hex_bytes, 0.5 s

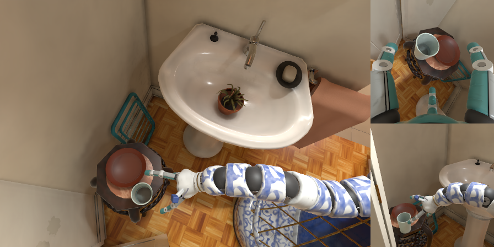R 5 744 68, -72 69 -2, -6 -4 100, 142, tips 0 -82 147, 71 41 147, -71 41 147. Camera 1522, 10 92 38, 99 -11 0

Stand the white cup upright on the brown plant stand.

80980079B800800800000800800800800800800800800800
